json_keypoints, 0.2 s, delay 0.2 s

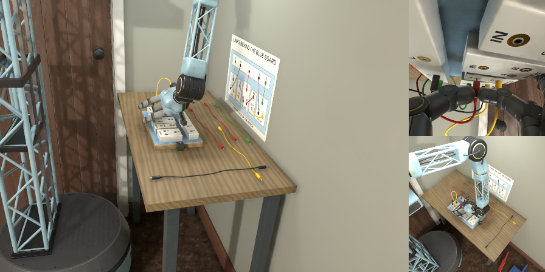R 456 -29 69, -19 77 -61, -96 -26 -3, 3, tips 0 -15 159, 30 94 176, 0 11 160, -30 95 176. Camera 265 -1342 616, 24 86 -44, 97 -23 8
{"arm": {"points": [478.7, -121.4, 142.1, 467.3, -26.3, 68.9, 445.3, -32.3, 68.1], "thumb": [0.0, -14.9, 158.5], "index": [30.3, 94.4, 175.9], "middle": [0.0, 11.2, 160.4], "ring": [-30.3, 94.5, 176.3]}}

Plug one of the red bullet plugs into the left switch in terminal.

{"arm": {"points": [478.7, -121.2, 141.2, 468.2, -26.1, 67.9, 444.6, -32.5, 67.0], "thumb": [0.0, -15.9, 158.6], "middle": [0.0, 12.2, 160.5], "ring": [-30.3, 94.1, 176.5]}}
